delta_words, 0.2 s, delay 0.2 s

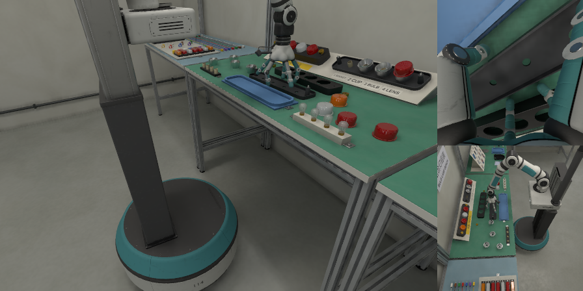R 250 344 1060, -1 100 0, 89 1 46, 106, tips 0 -61 147, 113 -36 129, 36 49 147, -36 49 147, -113 -36 129. Base. Camera 1167, -3 53 85, 100 6 0

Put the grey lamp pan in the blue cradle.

R down 9 tipaway 0 open 1i501500500m500500500r500500500l499500500 B500500500
